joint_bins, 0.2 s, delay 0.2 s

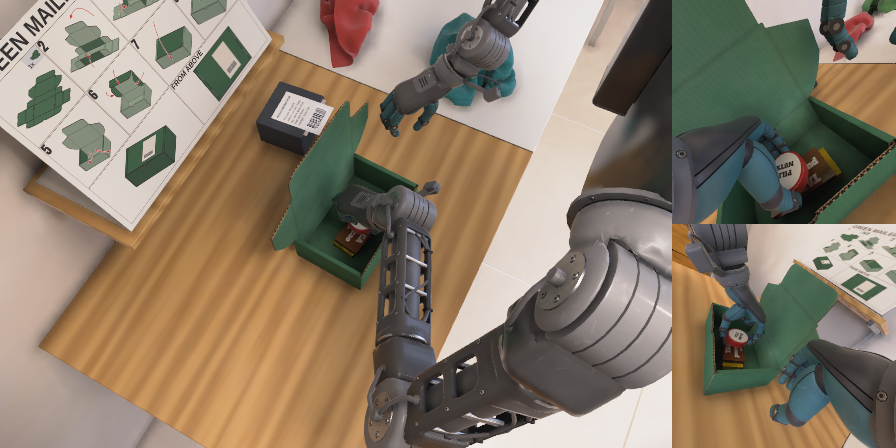R joints 73 57 -127 116 -14 -25 87, 394 -160 137, 12 9 -99, 71 69 14, 31, tips 15 24 124, 21 70 125, 4 70 125, -13 70 122. L joints 19 28 -72 99 -10 -60 69, 400 29 64, 3 -1 -100, -98 19 -4, 51, tips 15 -10 124, 24 -76 125, 7 -75 125, -10 -42 56. Torso joints 554. Base. Camera 161 483 1138, 23 -36 -91, -88 -47 -4

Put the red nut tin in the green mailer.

128 128 128 128 128 128 128 82 128 128 128 128 128 128 128 128 128 128 128 128 127 127 128 124 127 131 129 96 128 128 128 128 128 128 128 128 128 128 128 128 128 128 128 128
